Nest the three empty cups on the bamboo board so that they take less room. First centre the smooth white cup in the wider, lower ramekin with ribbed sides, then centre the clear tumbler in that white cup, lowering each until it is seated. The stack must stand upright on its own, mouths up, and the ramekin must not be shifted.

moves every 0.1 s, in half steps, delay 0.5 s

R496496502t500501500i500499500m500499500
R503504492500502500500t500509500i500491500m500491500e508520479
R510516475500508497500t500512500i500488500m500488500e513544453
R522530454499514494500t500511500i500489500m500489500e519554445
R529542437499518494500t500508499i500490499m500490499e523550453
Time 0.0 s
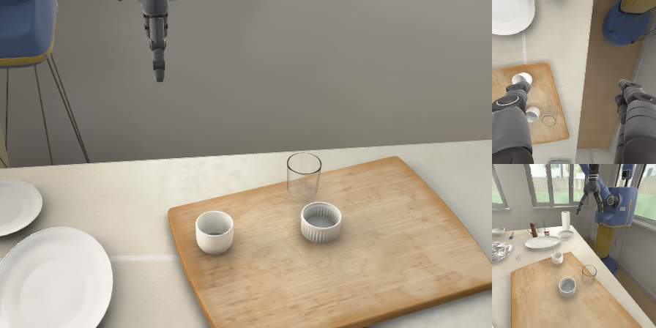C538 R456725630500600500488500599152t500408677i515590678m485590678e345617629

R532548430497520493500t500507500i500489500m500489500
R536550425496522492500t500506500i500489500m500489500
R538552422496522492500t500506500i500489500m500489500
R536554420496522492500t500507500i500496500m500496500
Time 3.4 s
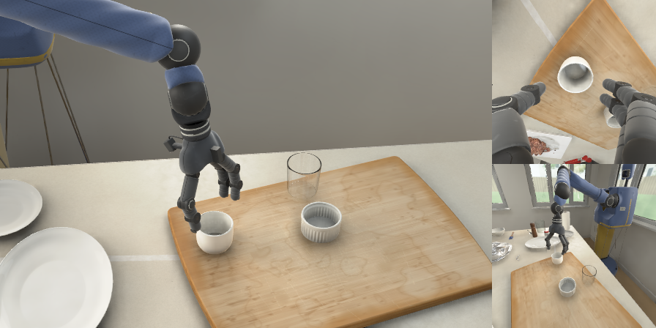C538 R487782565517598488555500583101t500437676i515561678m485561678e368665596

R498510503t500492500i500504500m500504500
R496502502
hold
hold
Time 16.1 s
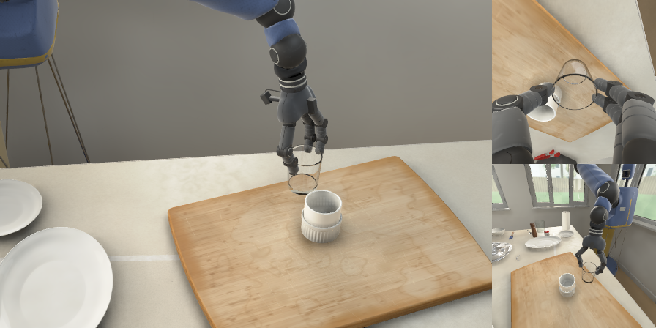C538 R538776607518598488555500584070t500453676i515545678m485546678e417651624

R520496423
R512498445
R504502473
R499504492
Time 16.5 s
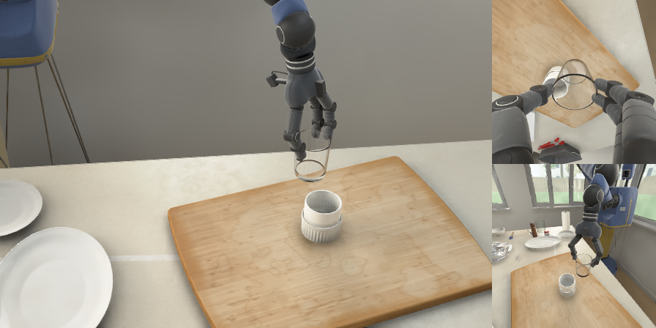C538 R542760593517598489555500584070t500453676i515545678m485546678e420650628

hold
hold
R498496503
hold
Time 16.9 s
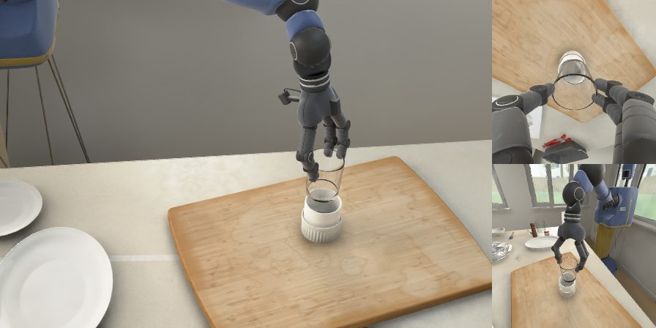C538 R546761578517598489555500584070t500453676i515545678m485546678e426655629

hold
hold
hold
R498496503
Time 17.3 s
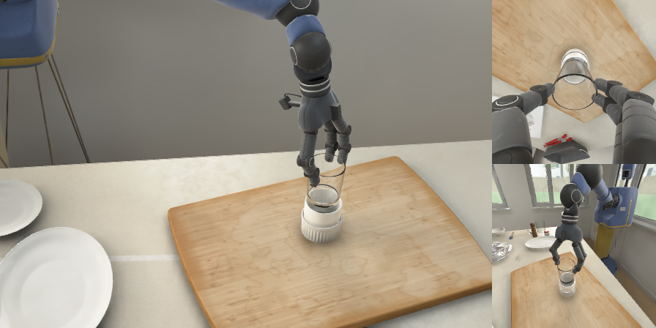C538 R546762577517598488555500583070t500453676i515545678m485546678e426655629

R498500503
R498504503
R498506503
R498506503
R496506502
R496506502
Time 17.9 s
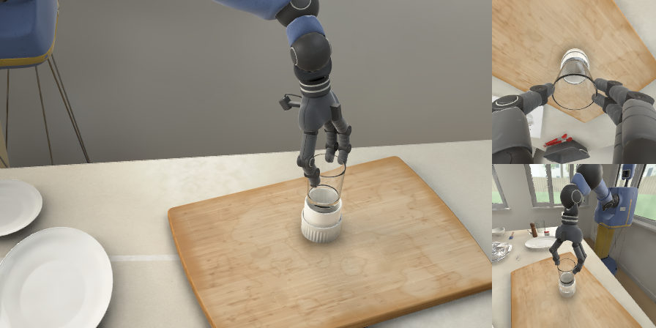C538 R547763577517598488555500583070t500453676i515545678m485546678e426655629

R496506502
R496506502
R496504502
R496504502
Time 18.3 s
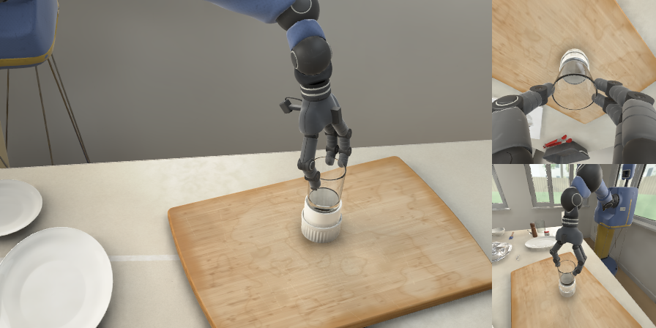C538 R547765577517598488555500583070t500453676i515545678m485546678e426657628

R496502502
R496502502
R498502503
R498502503
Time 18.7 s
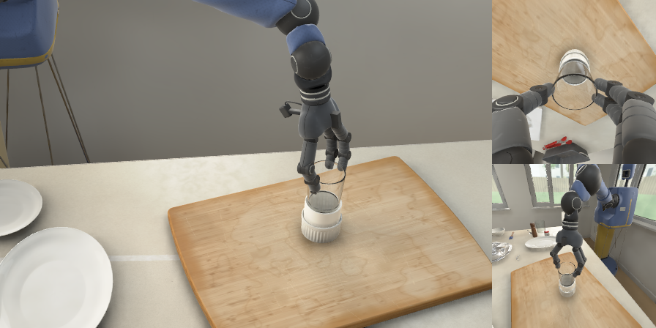C538 R547768577517598488555500583070t500453676i515545678m485546678e427658627

R498502503
R496502502
R496502502
R496504502
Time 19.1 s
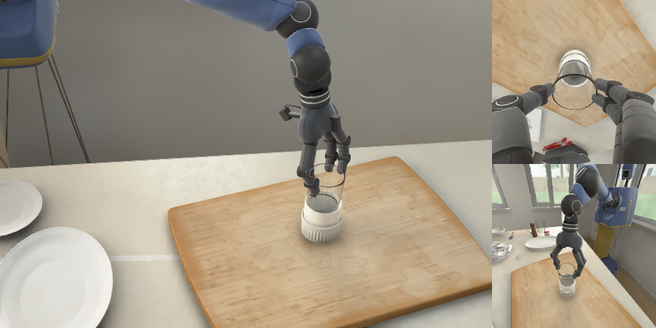C538 R547770577517598488555500583070t500453676i515545678m485546678e427659627

R498506503
R496494502
R497494500
hold
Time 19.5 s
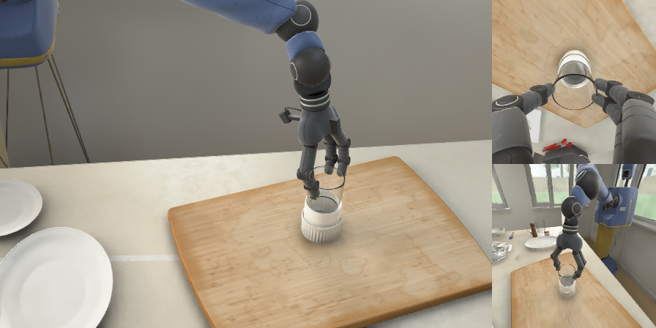C538 R547771577517598488555500583070t500453676i515545678m485546678e427659627

hold
hold
hold
R498496503t500513498i500490499m500488498
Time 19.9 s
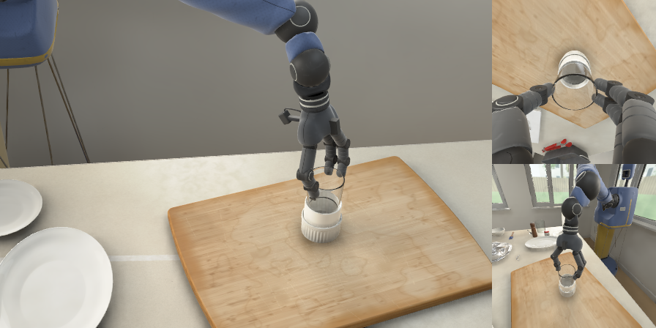C538 R547771577517598488555500583070t500453676i515545678m485546678e427659627

Rt500506499i500496499m500494499
Rt500499500i500501500m500501500
Rt500498500i500502500m500502500
Rt500497500i500503500m500503500
Rt500497500i500504500m500504500
Rt500491500i500510500m500509500
R496496502t500487500i500514500m500512500
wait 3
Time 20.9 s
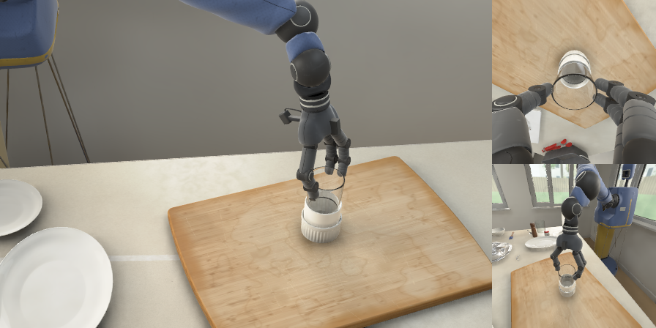C538 R547771577517598488555500583076t500450676i515548678m485549678e427659627

hold
hold
R498486503
R496472502
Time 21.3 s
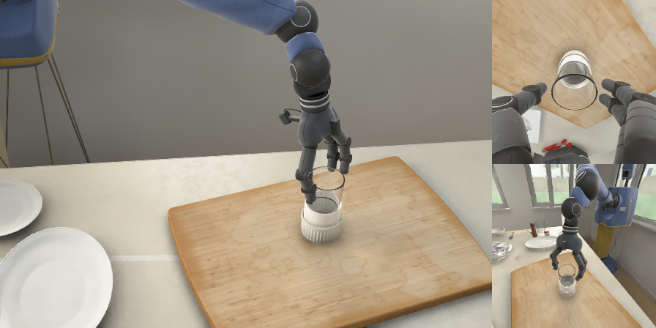C538 R547771577517598488555500583101t500437676i515561678m485561678e427659627

R496450502
R495430504
R479418512
R461412524
R445424533
R439448535
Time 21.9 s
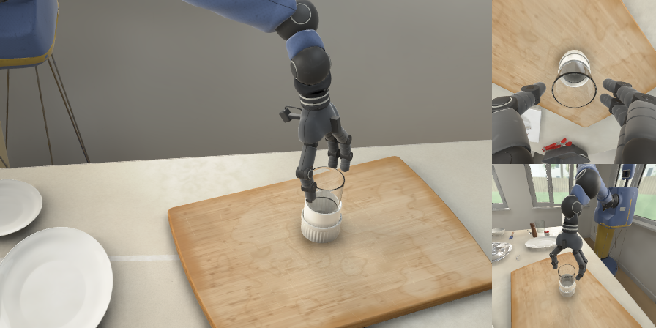C538 R547768577518598488555500583101t500437676i515561678m485561678e426657628

R445470530
R462482522
R481490513
hold
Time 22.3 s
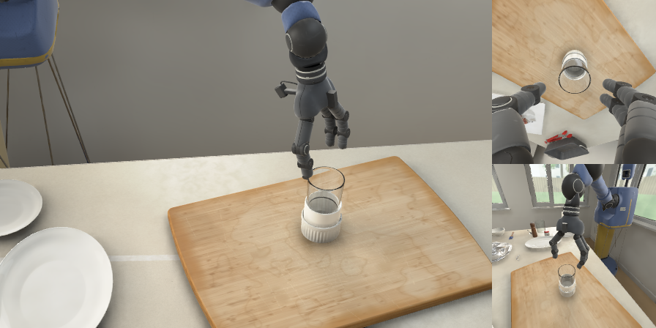C538 R542751580518598488555500584102t500437676i515561678m485561678e417646628

hold
hold
hold
hold
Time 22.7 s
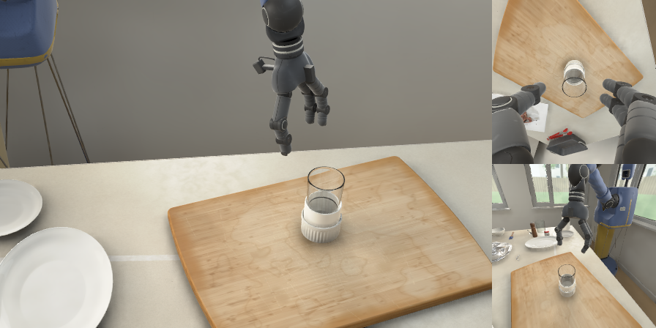C538 R533745586518598488555500583102t500437676i515561678m485561678e409642625

R496496502
R496496502
hold
hold
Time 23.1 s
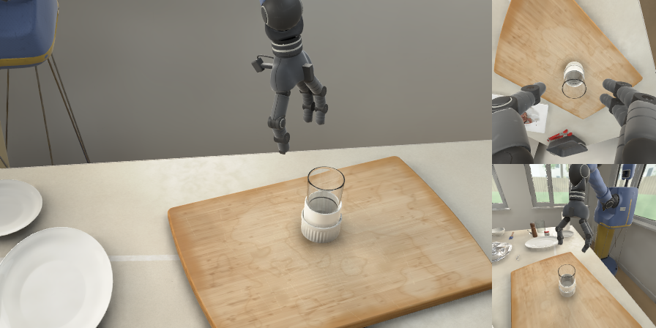C538 R532745586517598488555500583102t500437676i515561678m485561678e408642625

hold
hold
hold
hold
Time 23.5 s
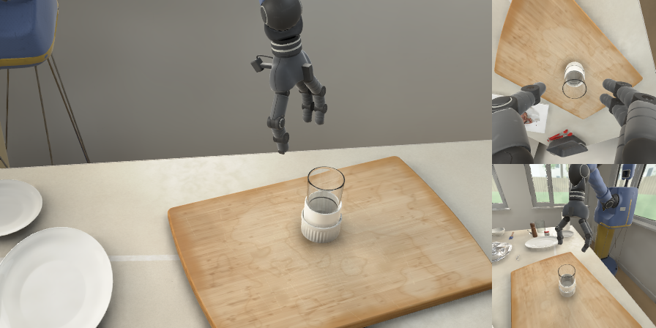C538 R532745586517598488555500583102t500437676i515561678m485561678e408642625

hold
hold
hold
hold
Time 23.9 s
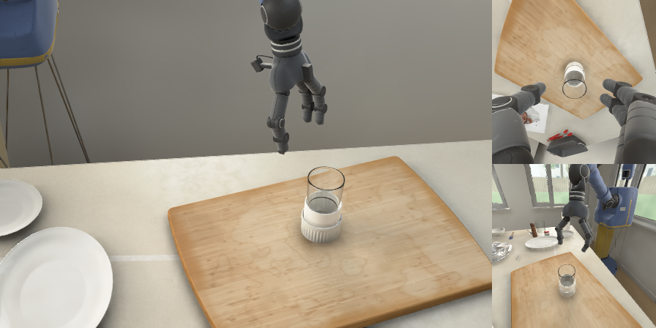C538 R532745586517598488555500583102t500437676i515561678m485561678e408642625

done
